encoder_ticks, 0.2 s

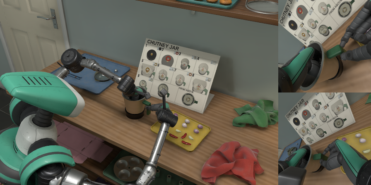R joints 103 45 -56 90 110 -61 57, 637 -36 93, -35 85 -41, 93 25 -28, 9, tips 15 30 124, 16 64 125, 6 45 63, -10 43 56, -22 42 51. L joints 152 16 -106 90 89 -102 98, 599 54 53, -9 13 -99, -81 -58 0, 16, tips 16 -25 124, 15 -69 125, 6 -44 68, -10 -40 60, -21 -39 55. Torso joints 37. Base. Camera 160 -889 878, 36 73 -58, 90 -44 0
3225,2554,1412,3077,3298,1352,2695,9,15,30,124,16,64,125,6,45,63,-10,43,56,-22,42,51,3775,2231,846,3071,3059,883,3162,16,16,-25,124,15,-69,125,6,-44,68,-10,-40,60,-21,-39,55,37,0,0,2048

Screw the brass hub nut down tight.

3225,2554,1412,3076,3298,1351,2695,0,18,43,121,17,52,122,6,45,63,-10,44,56,-22,42,51,3781,2306,861,3164,3012,989,3009,2,16,-36,121,16,-58,122,6,-44,66,-10,-40,58,-20,-39,54,37,0,0,2048
